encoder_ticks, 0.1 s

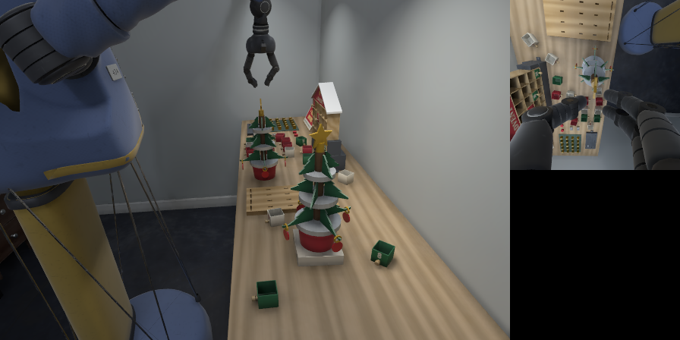R joints 114 10 -99 105 -69 21 20, 645 190 439, -1 17 -99, -98 19 4, 27, tips 0 -26 177, 15 24 178, -15 24 178. Torso joints 794. Base. Camera 344 -969 611, 19 88 -43, 97 -24 -6
3350,2161,924,3242,1263,2288,2281,27,0,-26,177,15,24,178,-15,24,178,794,0,0,2048

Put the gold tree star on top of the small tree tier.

3353,2161,926,3239,1259,2295,2279,28,0,-26,177,15,25,178,-15,24,178,794,0,0,2048
